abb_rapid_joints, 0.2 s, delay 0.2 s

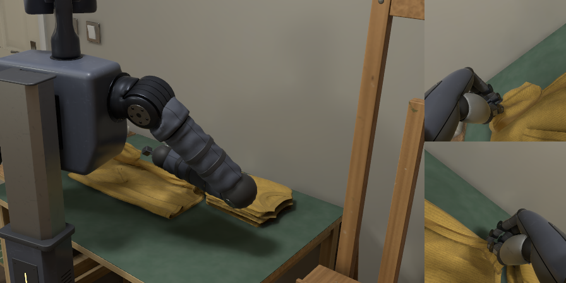R joints 20 43 -66 125 -21 -87 86, 439 -179 43, 31 -9 -95, 91 -25 32, 0, tips 19 48 121, 25 57 127, 4 50 123, -12 48 122, -28 50 109. L joints 5 31 -27 128 7 -63 28, 485 138 111, 32 -9 -94, -91 25 -33, 0, tips 15 -41 125, 21 -51 126, 5 -48 126, -12 -46 122, -28 -49 109. Torso joints 738. Base. Camera -1030 -872 858, 85 37 -38, 41 -91 3
T_ROB_R: MoveAbsJ [19.9,43.2,-66.2,125.2,-20.7,-87.4,86.2], vmax, fine, tool0;
T_ROB_R: g_MoveTo 0.0;
T_ROB_R: Set_thumb [19.0,48.1,121.3];
T_ROB_R: Set_index [24.7,57.5,126.6];
T_ROB_R: Set_middle [3.8,49.9,123.3];
T_ROB_R: Set_ring [-12.3,48.1,121.9];
T_ROB_R: Set_little [-27.7,50.4,109.1];
T_ROB_L: MoveAbsJ [4.7,30.9,-27.2,127.9,6.7,-62.7,28.4], vmax, fine, tool0;
T_ROB_L: g_MoveTo 0.0;
T_ROB_L: Set_thumb [15.2,-40.9,124.6];
T_ROB_L: Set_index [21.0,-51.4,126.0];
T_ROB_L: Set_middle [4.7,-48.1,126.0];
T_ROB_L: Set_ring [-12.4,-46.4,122.0];
T_ROB_L: Set_little [-27.6,-49.2,109.3];
Set_torso [737.5];
Set_base [0.0,0.0,0.0];

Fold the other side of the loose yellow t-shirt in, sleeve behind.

T_ROB_R: MoveAbsJ [18.5,42.9,-69.6,125.1,-28.9,-88.3,89.0], vmax, fine, tool0;
T_ROB_R: g_MoveTo 0.5;
T_ROB_R: Set_thumb [19.3,70.8,108.0];
T_ROB_R: Set_index [19.4,35.8,117.0];
T_ROB_R: Set_middle [4.3,45.4,121.0];
T_ROB_R: Set_ring [-12.3,48.0,122.0];
T_ROB_R: Set_little [-27.6,50.3,109.1];
T_ROB_L: MoveAbsJ [-7.2,32.9,-24.6,131.3,-1.4,-51.3,31.3], vmax, fine, tool0;
T_ROB_L: Set_thumb [19.5,-75.6,106.4];
T_ROB_L: Set_index [18.7,-30.1,116.0];
T_ROB_L: Set_middle [5.3,-36.8,119.9];
T_ROB_L: Set_little [-27.5,-49.8,109.2];
